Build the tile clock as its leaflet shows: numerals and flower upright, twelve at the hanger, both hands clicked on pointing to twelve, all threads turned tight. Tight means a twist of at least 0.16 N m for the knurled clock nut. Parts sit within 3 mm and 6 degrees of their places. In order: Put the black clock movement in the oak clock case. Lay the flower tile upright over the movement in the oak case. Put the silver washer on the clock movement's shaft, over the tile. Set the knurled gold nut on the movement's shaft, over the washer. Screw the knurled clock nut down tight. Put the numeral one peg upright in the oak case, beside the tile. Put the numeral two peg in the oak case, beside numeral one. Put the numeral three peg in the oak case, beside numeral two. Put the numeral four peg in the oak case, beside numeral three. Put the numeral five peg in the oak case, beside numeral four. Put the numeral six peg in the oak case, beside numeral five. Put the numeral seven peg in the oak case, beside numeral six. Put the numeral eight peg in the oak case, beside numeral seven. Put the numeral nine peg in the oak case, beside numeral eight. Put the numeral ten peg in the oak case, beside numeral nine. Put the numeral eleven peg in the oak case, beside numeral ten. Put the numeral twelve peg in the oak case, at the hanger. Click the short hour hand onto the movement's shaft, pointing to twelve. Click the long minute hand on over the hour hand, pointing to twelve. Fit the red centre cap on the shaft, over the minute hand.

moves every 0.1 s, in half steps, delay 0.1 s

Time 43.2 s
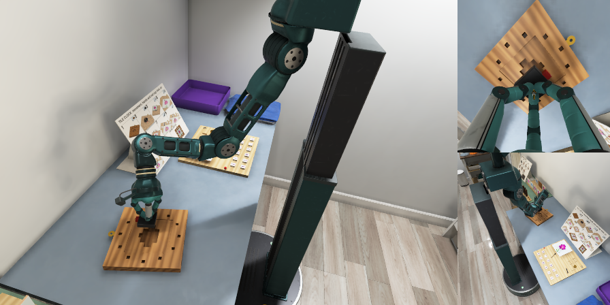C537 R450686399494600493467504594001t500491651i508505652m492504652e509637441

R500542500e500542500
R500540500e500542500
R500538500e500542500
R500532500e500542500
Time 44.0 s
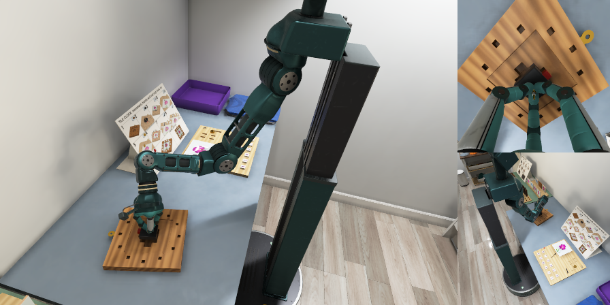C537 R450699399494600493467504594001t500491651i508505652m492504652e509651441

Ri476485481
Ri476485481
R502502500502502500500i476485481
R502506498502506500500i476485481
R501506496502506500500i476485481
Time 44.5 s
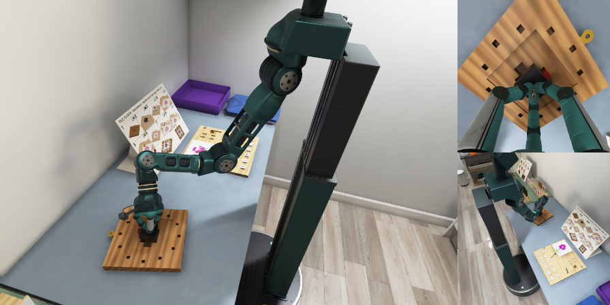C537 R450699399494600494468504595001t500491651i508505652m492504652e510651441

R502506498i476485481
R500506500i476485481
R500508500i476485481
R500506502i476485481
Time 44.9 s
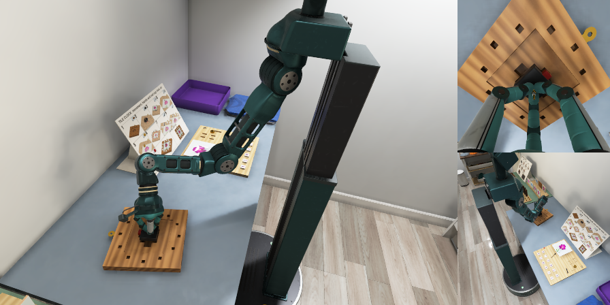C537 R450701398494600495470503595001t500491651i508505652m492504652e510651441

R502504502i476485481
R502504502i477485481
R502504502i477485481
R500504500i477485482
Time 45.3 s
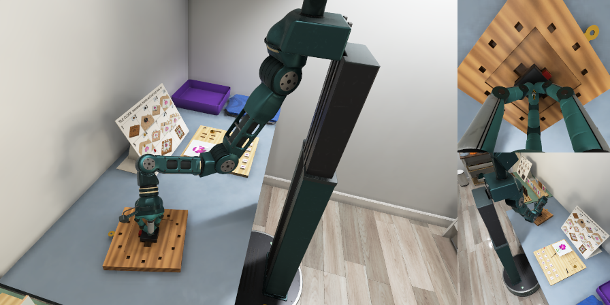C537 R451702399494600495470503595001t500491651i508505652m492504652e510651441

R500506500502500500500i477485482
R498506500504500498500i477485482
R498506498505500495500i477485482
R498508498507500493500i477485482
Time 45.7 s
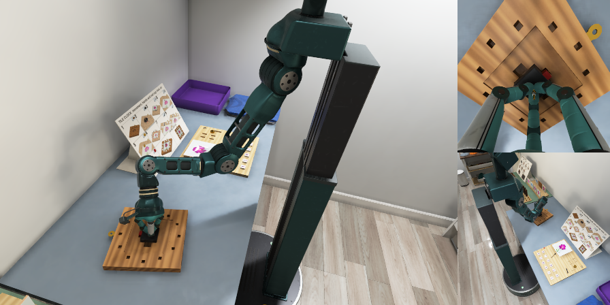C537 R450703399495600497470502595001t500491651i508505652m493504652e509650440

R498508498507500493500i477485482
R498506498505500495500i477485482
Ri477485482
Ri477485482
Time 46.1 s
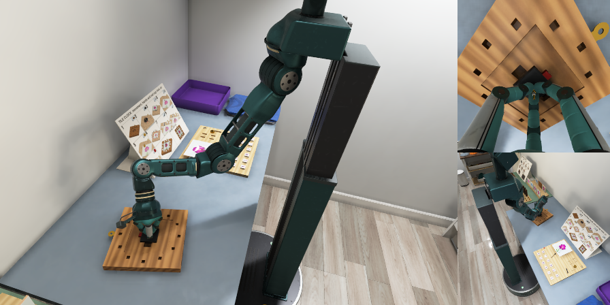C537 R450705398500600501470499595001t500491651i508505652m493504652e506649439

Ri477485482
Ri477485482
R500504500i477485482
R500512500i477485482
R500518500i477485482
